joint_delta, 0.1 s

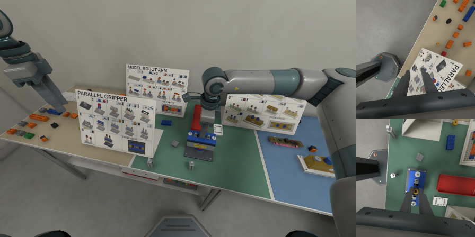R joints 91 33 -90 123 -89 90 12, 487 -111 154, 0 0 -100, 97 -23 0, 18. L joints 116 70 -96 110 -75 104 -24, 501 440 306, 0 0 -100, 91 42 0, 37. Torso joints 729. Base. Head 0 46. Camera 136 2 613, 69 0 -72, 0 -100 0

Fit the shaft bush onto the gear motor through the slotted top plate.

R497500499500496499500482 B500500500
